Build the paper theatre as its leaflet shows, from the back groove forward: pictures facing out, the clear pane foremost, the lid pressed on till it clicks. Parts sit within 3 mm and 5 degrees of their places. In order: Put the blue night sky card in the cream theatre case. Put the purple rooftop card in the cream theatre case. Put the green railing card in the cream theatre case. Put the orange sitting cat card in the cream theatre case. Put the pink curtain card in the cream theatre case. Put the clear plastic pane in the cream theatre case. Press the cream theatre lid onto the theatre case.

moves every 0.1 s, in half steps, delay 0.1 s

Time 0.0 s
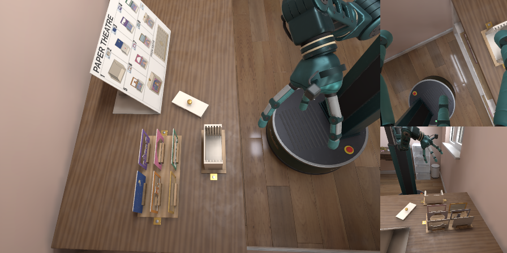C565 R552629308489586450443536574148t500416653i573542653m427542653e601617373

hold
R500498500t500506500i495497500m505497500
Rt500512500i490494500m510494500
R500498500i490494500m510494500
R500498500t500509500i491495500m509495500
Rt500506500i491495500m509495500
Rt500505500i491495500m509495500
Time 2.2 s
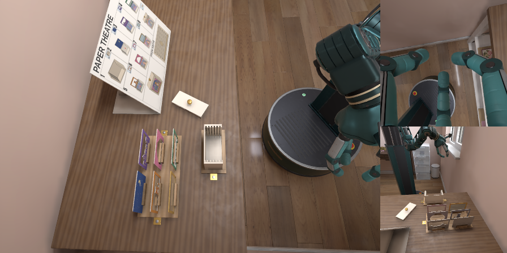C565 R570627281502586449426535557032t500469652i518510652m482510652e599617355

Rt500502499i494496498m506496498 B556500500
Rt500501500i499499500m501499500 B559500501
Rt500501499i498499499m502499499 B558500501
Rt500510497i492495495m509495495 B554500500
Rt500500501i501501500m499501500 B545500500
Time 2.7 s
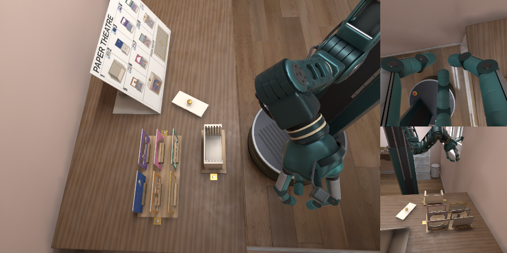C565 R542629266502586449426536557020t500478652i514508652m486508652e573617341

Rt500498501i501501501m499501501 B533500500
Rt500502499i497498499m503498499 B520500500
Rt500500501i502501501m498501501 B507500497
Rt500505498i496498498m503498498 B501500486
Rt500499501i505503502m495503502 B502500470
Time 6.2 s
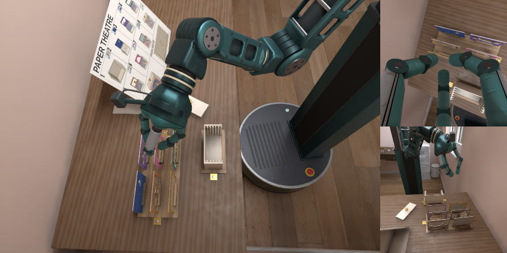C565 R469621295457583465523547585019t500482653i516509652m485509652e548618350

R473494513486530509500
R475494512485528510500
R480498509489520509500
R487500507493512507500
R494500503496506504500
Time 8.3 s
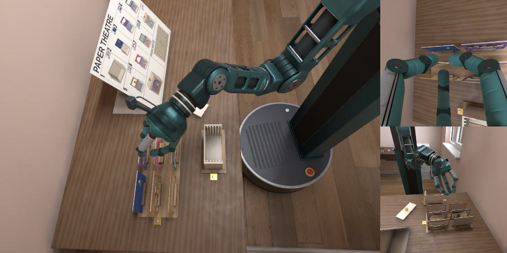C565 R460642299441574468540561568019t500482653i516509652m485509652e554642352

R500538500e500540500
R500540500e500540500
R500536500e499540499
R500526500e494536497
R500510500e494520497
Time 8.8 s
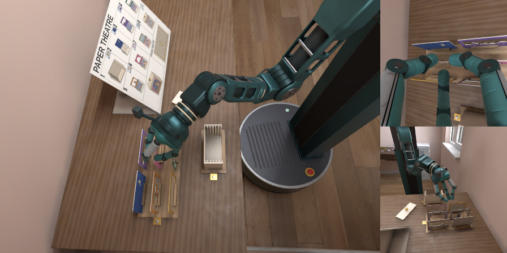C565 R460653299441574468540561568019t500482653i516509652m485509652e554654351

hold
hold
hold
hold
R491506497496496493500
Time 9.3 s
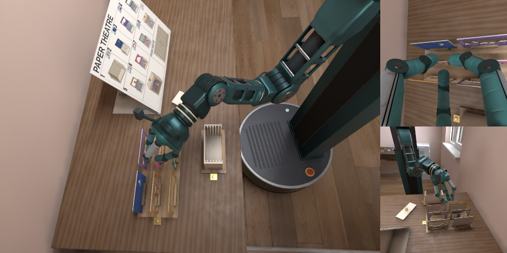C565 R460654299441574468540561568019t500482653i516509652m485509652e553656351

R483510495491492486500
R473514493488488478500
R467516491487486473500
R465514491486484472500
R465514491484484473500
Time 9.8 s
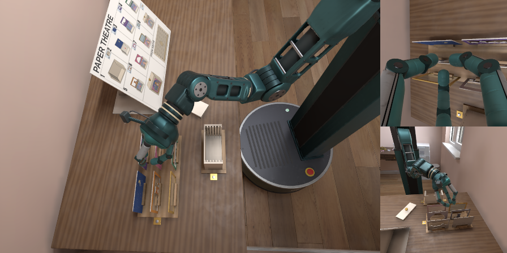C565 R455657297456579458544560567019t500482653i516509652m485509652e544652351

R467516491484484473500
R467516491484482473500
R467516491484482473500
R472520492486484472500
R476528493488488478500
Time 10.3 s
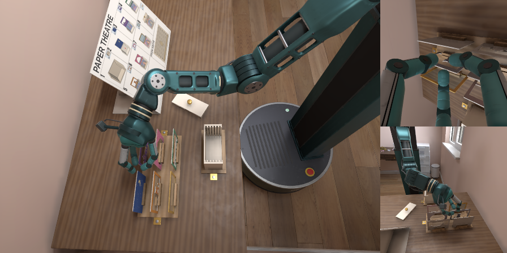C565 R447661293485580441549558566019t500482653i516509652m485509652e527640352

R480536495493494487500
R489540497497498494500
R497538500
R500536500500500500500
R501532499
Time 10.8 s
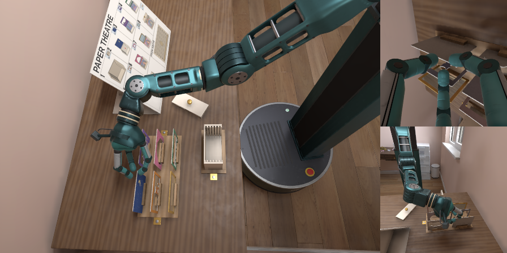C565 R443670292498577436552556565019t500482653i516509652m485509652e517629352

R500518500
R500506500
hold
hold
Rt500506500i497498501m504498501
hold
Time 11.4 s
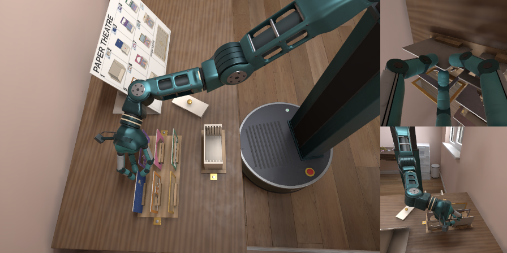C565 R443674292498577436552556565019t500482653i516509652m485509652e517628352

Rt500506500i496498500m504498500
Rt500506500i495497500m506497500
Rt500506500i495497500m505497500
Rt500506500i495497500m505497500
Rt500501499i495497499m501499499
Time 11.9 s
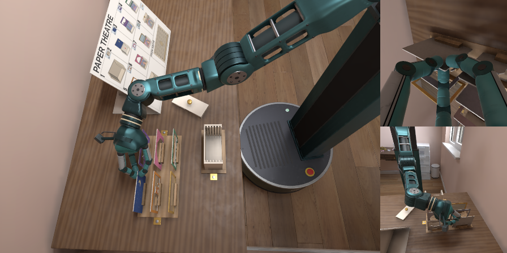C565 R443674292498577436552556565005t500491653i510506653m490506654e517628352

Rt500503499i498499499m504498498
Rt500511494i488493492m515491491
Rt500520489i479488484m525485482
Rt500524484i473484477m531482474
Rm530482476
R500498500m530483476
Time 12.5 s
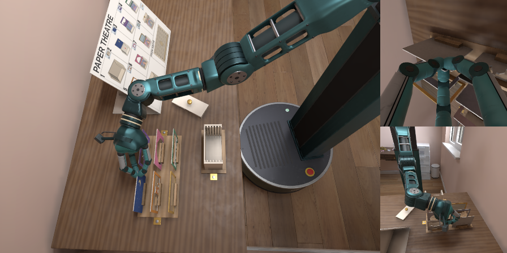C565 R443674292499577436552556565000t500494652i506503651m492505653e517628352

R500494500
R500494500
R500496500
hold
hold
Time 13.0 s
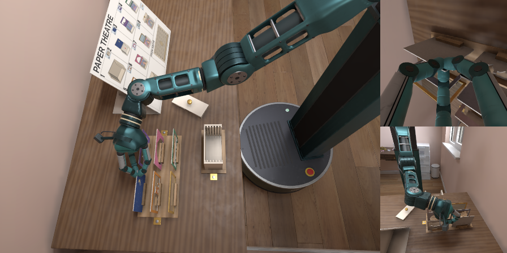C565 R443673292499577436552556565000t500494652i506503651m492505653e517629352

hold
R499496501
R499484501e500484500
R500470500e500468500
R500456500e500460500
R503450500e503462500
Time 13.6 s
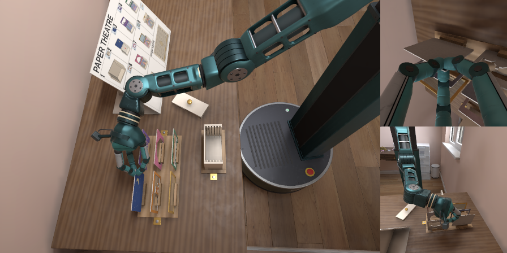C565 R443669292499577436552556565000t500494652i506503651m492505653e517625352

R501448501e503460500
R500454500e500458500
R500460500e500458500
R501462499e500458500
R500460500e500458500
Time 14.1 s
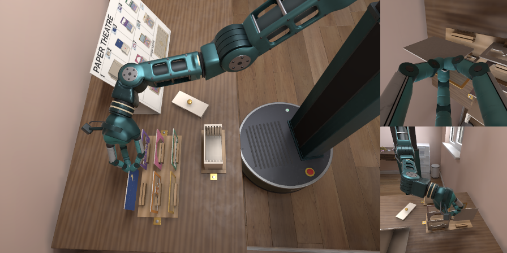C565 R443656292498577436552556565000t500494652i506503651m492505653e517614352

R500462500e500460500
R500470500e497458500
R500486500e499472499
hold
hold
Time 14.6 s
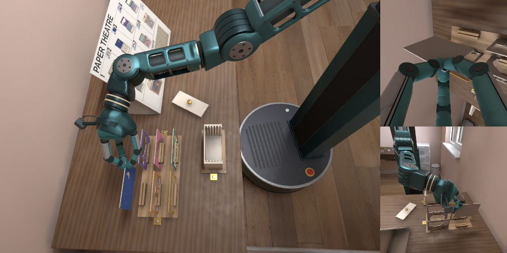C565 R443649292499577436552555565000t500494652i506503651m492505653e517604352

hold
hold
R520498514
R543498528
R566500542
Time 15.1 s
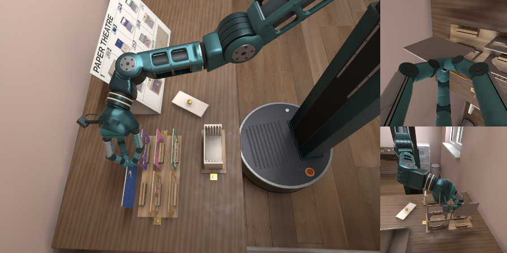C565 R446649294498577436552555565000t500494652i506503651m492505653e519607353

R578498551
R584500557
R584500557
R584502554
R584502554
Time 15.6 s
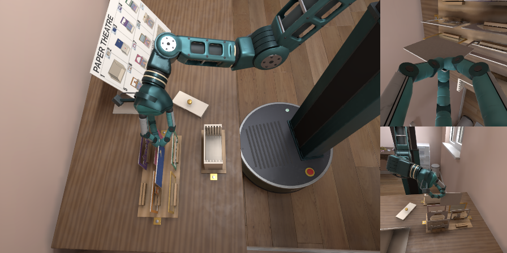C565 R467648308497577436552556565000t500494652i506503651m492505653e540626361

R586500556
R586500556
R581500554
R576502551
R557506539
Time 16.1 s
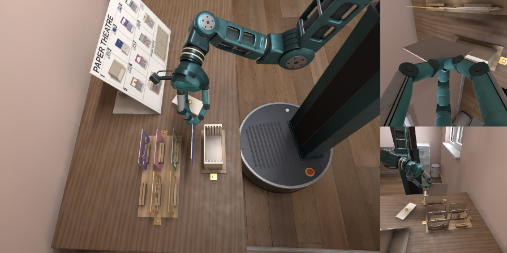C565 R490648324497577436552556565000t500494652i506503651m492505653e561635366

R537512525
R517508511
hold
hold
hold
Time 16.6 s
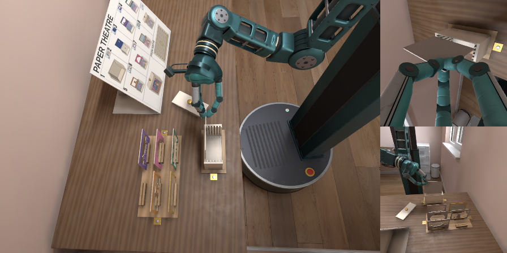C565 R497650328498577436551556565000t500494652i506503651m492505653e569637367

hold
R501502499
R501506496500498500500
R503510494503498500500
R500510494
R500508497503500500500
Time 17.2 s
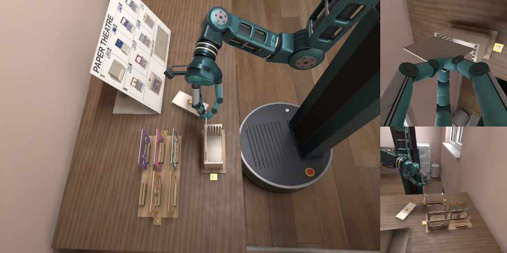C565 R497651327499577436551555566000t500494652i506503651m492505653e569637367

R500508497
R501510499
R500510497
R500508497
R499508499
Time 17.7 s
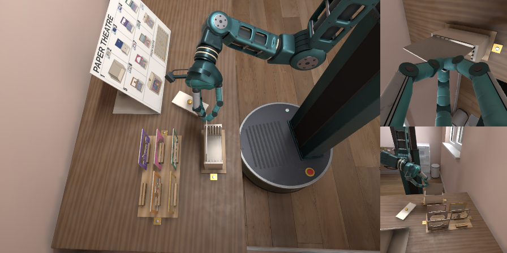C565 R497654327499578437551554567000t500494652i506503651m492505653e570637367

R499510501
R500510503497500500500
R501510504496500501500
R500508503496500501500
R500506503
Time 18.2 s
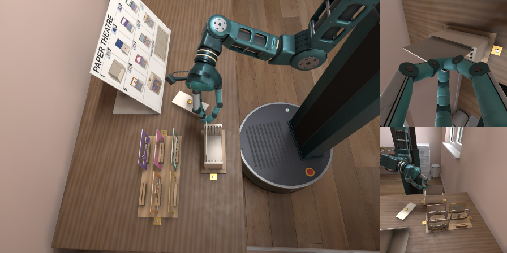C565 R497656327499577436551556566000t500494652i506503651m492505653e570637367

hold
hold
R497512500499500499500
R494524503497500500500
R494534503
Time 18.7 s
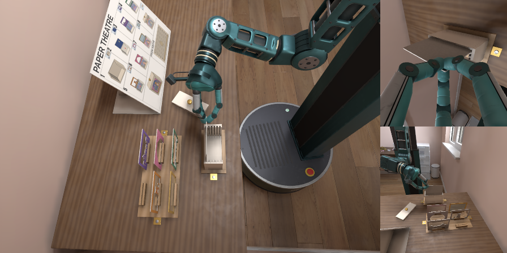C565 R497658327499576435551556565000t500494652i506503651m492505653e570637367

R496538501
R500540500
R500540500
R500534500
R500526500
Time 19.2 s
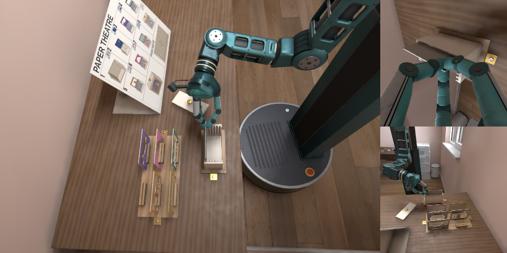C565 R496668328499575434551557565000t500494652i506503651m492505653e571637367

R500514500
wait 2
Ri475485479
Rt500514490i482490486m522488484
Rt500499497i497498496m506497494
Rt500489500i509505501m494504499
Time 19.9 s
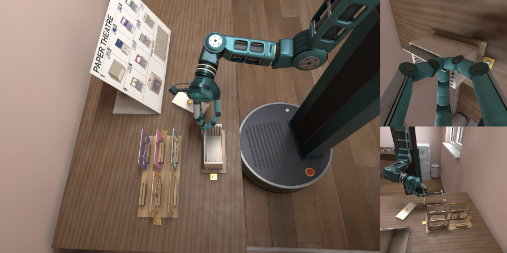C565 R496672328499576434551557565000t500494652i506503651m492505653e571637367

Rt500488501i510506502m492505500
Rt500488502i511506503m492505501
Rt500495501m495503501
Rt500499500i507504502m499501500
Rt500501500i507504502
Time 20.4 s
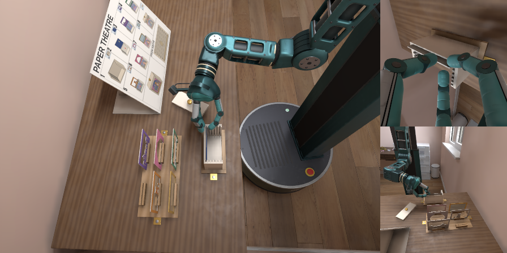C565 R496671328498575434551557565020t500480653i513508651m483510652e571637367

R500500500
R500496500t500501500i507504503
R500478500i501500501
R494462500i497499500
R466464500503500500500i496498499
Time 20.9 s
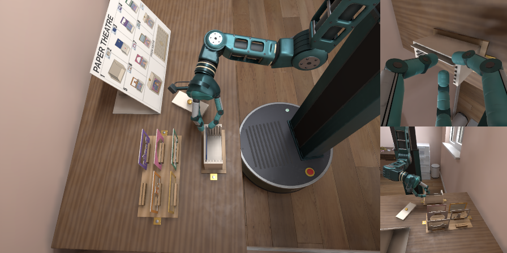C565 R496668328499576435551557565023t500482652i519511654m483510652e571637367

R435474498506500500500
R415486498508500500500
R408494497510500498500
R407496498510502498500
R407496498510502501500
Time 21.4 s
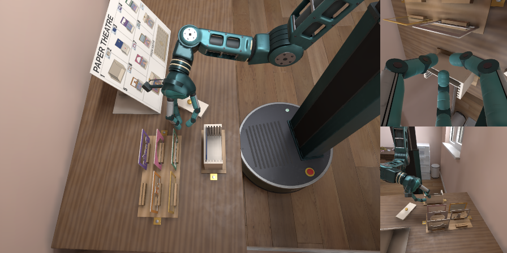C565 R476663327500580440551552568021t500482652i516509653m483510652e554632368

R407496498510500501500
R408496497510500501500
R409496498510502501500
R415498498510502501500
R439504499508500500500
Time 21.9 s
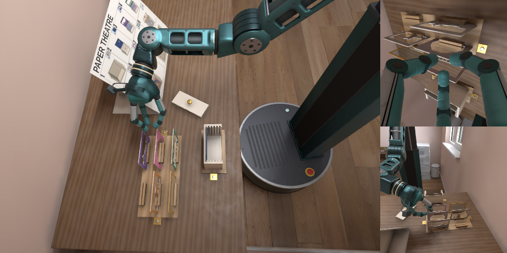C565 R451663327499585447551546572021t500482652i516509653m484510652e528617367

R465508499506500500500
R484508499
hold
hold
hold
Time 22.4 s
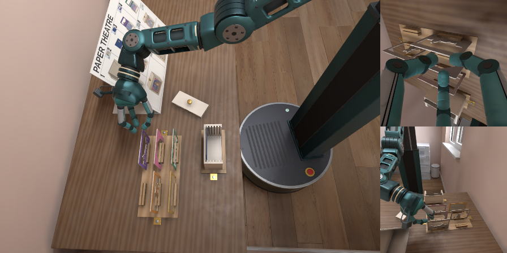C565 R444664326499586450551543574021t500482652i516509653m484510652e517605366

hold
R499510501e503514500
R499526501e503530500
R500540500e503542500
R500542500e503542500
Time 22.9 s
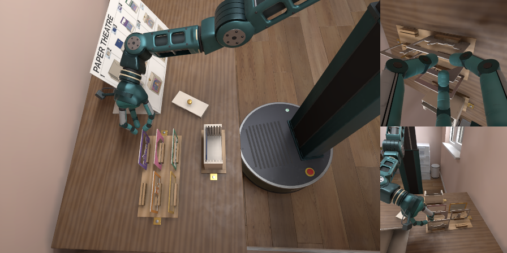C565 R444668326499587450551543574021t500482652i516509653m484510652e517608367

R500534500e503534500
R500518500e501518499
Re501504499
hold
hold
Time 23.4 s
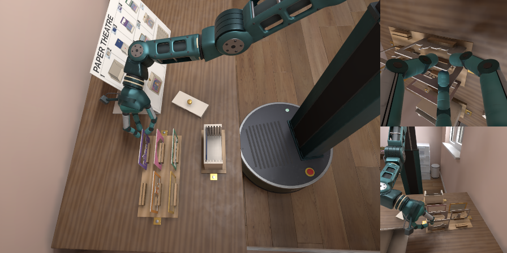C565 R444674326499586450551543574021t500482652i516509653m484510652e517616367

hold
Rt500504500i496498500m503498500
Rt500505500i495497500m504498500
Rt500505500
Rt500505500i495497500m504498500
Rt500505500i495497500m504498500
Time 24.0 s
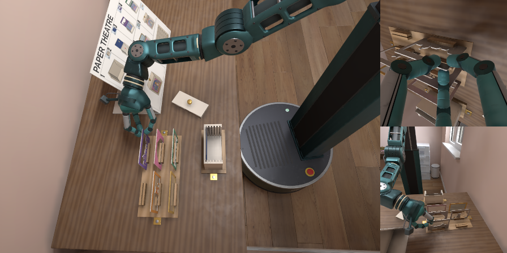C565 R444674326499586450551543574012t500487652i512507653m487508652e517615367

Rt500505500i495497500m504498500
Rt500505500i495497499m504498500
Rt500505500i495497499m501500500
Rt500506496i491495494m509495495
R500500500t500514491i481489486m519489487
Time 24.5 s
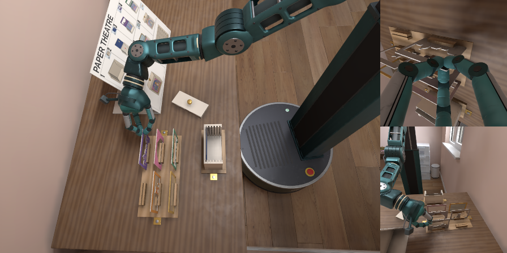C565 R444674326499586450551543574002t500492653i507504653m489506653e517615367

Rt500521484i472484476m528484477
hold
R500496500t500520486
R500486500
R500476500m526485480
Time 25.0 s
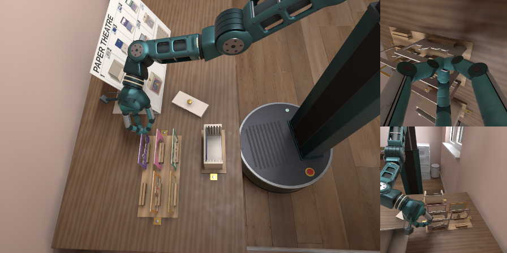C565 R444673326499586450551543574000t500494651i505503651m492505651e517615367

R500472500
R500468500
R500456500
R500450500
R500456500
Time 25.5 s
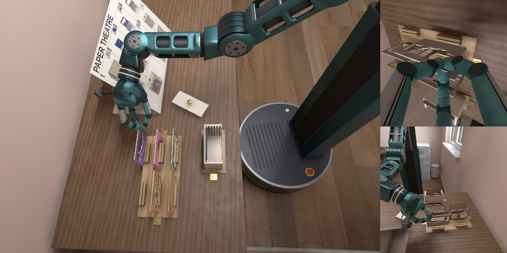C565 R443664326499587450551543574000t500494651i505503651m492505651e519618366

R500468500
R500484500
hold
R500500500
hold
R500498500
R500486500e503488500
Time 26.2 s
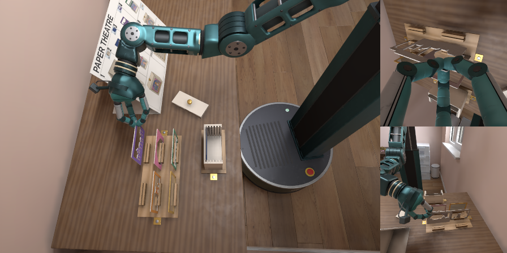C565 R444658326499586450551543574000t500494651i505503651m492505651e519618366

R500470500e503472500
R500460500e503464500
R501460499e503464500
R500468500e503464500
R500484500e503476500
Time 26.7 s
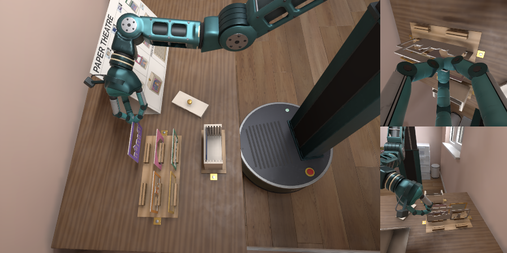C565 R444650326499586450551543574000t500494651i505503651m492505651e519611366

hold
hold
R500500500
hold
R503498500
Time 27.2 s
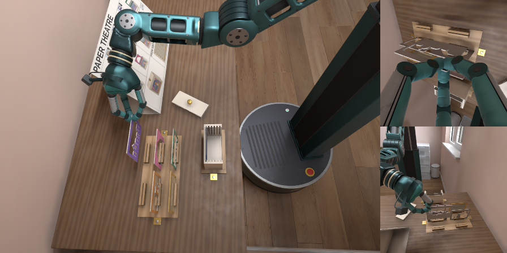C565 R444648326499586450551543574000t500494651i505503651m492505651e519608366

R523500500
R550500501
R576500502
R593500502
R602502502500500500500
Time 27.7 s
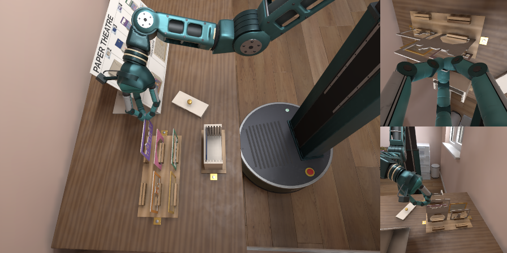C565 R456648327499587450551543574000t500494651i505503651m492505651e528617366

R603500500
R605500499
R603502500
R602502502
R598502500
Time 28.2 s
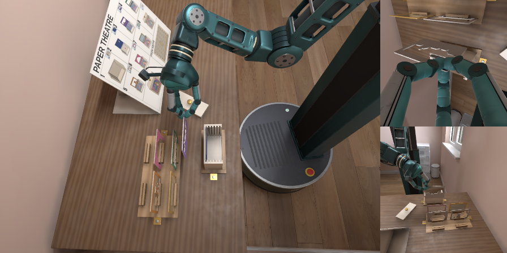C565 R484648327498587450551544574000t500494651i505503651m492505651e552632366

R576506499
R550510501
R523508500
hold
hold
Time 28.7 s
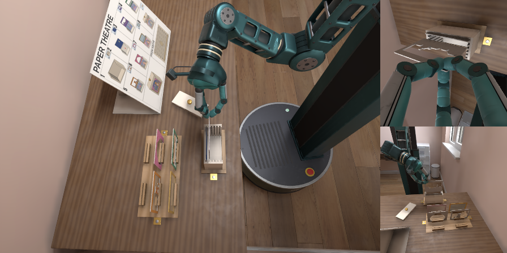C565 R499649327498587450551544574000t500494651i505503651m492505651e568637366

R500500500
hold
R499504499503500500500
R496508496506500500500
R494510494506500500500
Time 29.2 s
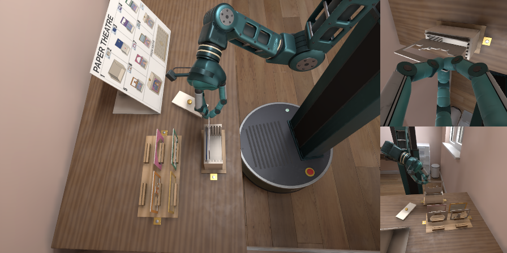C565 R499650327499587451551542575000t500494651i505503651m492505651e568637366

R497510494
R500508497503500500500
R500508500
R500510500
R501510499
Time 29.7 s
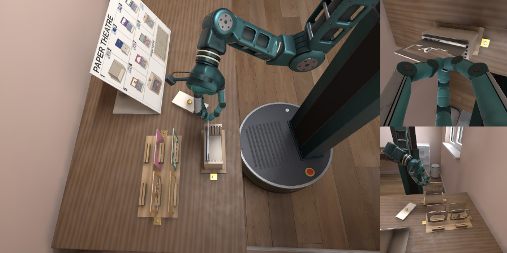C565 R498653326499589454551540576000t500494651i505503651m492505651e568637365

R500508497
R500508497
R500510500
R500510503497500500500
R499510504496500501500
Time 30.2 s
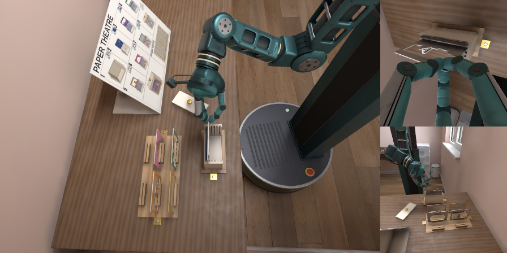C565 R499655326499589454551540576000t500494651i505503651m492505651e569637365

R499508504
R500504503497500500500
hold
hold
R500512500
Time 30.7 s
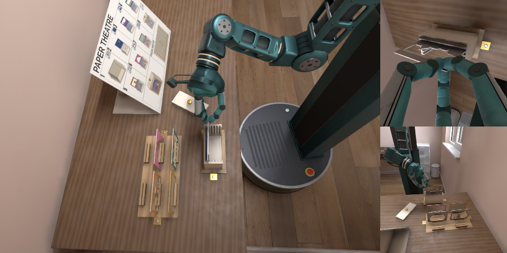C565 R498657327499587451551543575000t500494651i505503651m492505651e570637365

R500522503497500500500
R500528503
R499530501
R500534500
R500532500
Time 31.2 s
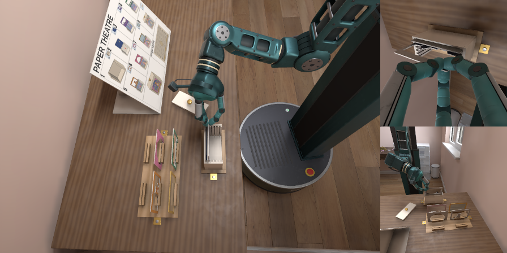C565 R498663327499587450551543574000t500494651i505503651m492505651e572637365

R500526500
R500520500
R500510500
hold
R501500501
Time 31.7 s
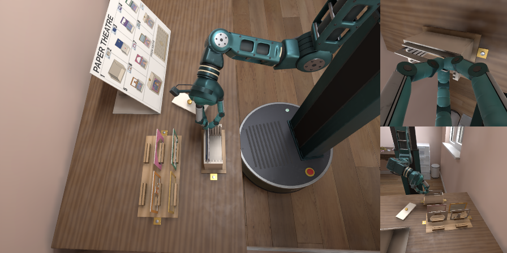C565 R498669327499587450551543574000t500494651i505503651m492505651e573637365

hold
R500500500
hold
Rt500517489i477487481m523487482
Rt500506495i489494491m512493492
Rt500493500i505503499m498501499
Rt500489501i510506501m493504501
Rt500490502i511506502m492505502
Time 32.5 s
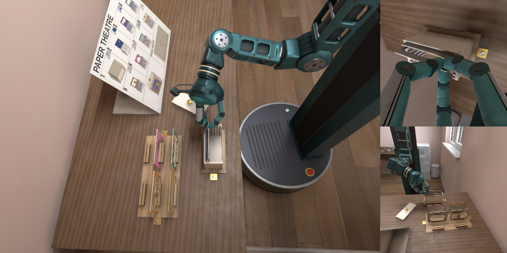C565 R498669327499587450551543574001t500492650i506504651m491505651e573637365

Rt500492502i510506502m493504502
Rt500497501i505503502m497502501
Rt500499500i505503502
R500500500m501500500
hold
R497486500
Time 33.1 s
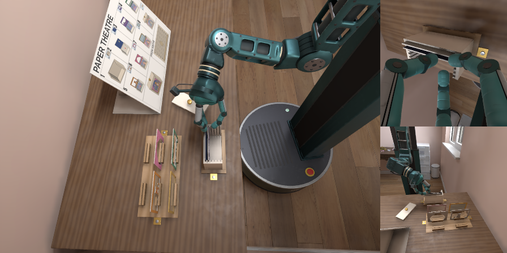C565 R498669327498587450551544574020t500481652i515509652m483510653e573637365

R497464500i504502502
R473460499497500500500i501500501
R435476498492500500500i498499500
R407492498489500500500i498499499
R397502500489500500500i498499499
